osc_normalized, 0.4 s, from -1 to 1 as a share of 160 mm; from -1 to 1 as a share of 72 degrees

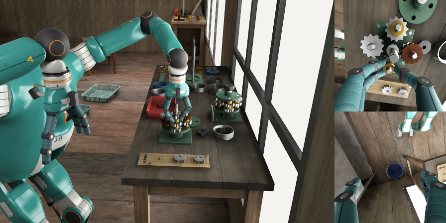R 387 -299 247, 1 1 -100, 0 100 1, 126, tips 0 -75 146, 12 74 147, -12 74 147. L 505 215 105, 0 0 -100, 91 41 0, 16, tips 0 16 145, 12 -17 146, -12 -17 146. Base. Camera 841 -865 633, -30 86 -41, 94 33 1

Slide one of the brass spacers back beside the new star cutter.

[0.000, 0.000, 0.000, 0.000, 0.000, 0.000, -1.00, 0.000, 0.000, 0.000, 0.000, 0.000, 0.000, 0.000, 0.000, 0.000, 0.000, 0.000, 0.004, 0.000, 0.000, 0.000, 0.61, 0.000, 0.065, 0.011, 0.000, -0.056, 0.009, 0.000, -0.057, 0.009, 0.000, 0.000, 0.000]
